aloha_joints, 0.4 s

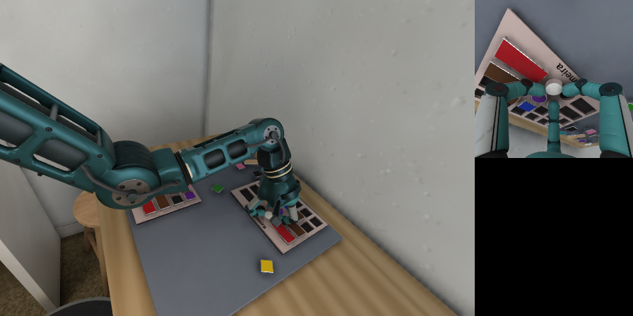R joints 2 33 72 -29 -85 -110, 609 -52 24, 12 15 -98, -32 94 10, 27, tips 0 -23 137, 20 12 137, -16 9 135. Torso joints 654. Base. Camera 283 -324 476, 47 66 -58, 86 -50 12
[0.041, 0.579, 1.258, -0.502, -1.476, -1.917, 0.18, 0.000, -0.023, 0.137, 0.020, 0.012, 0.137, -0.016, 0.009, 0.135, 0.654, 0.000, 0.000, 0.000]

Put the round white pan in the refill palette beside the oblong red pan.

[0.041, 0.579, 1.258, -0.502, -1.476, -1.916, 0.19, 0.000, -0.025, 0.137, 0.021, 0.012, 0.137, -0.016, 0.009, 0.135, 0.654, 0.000, 0.000, 0.000]
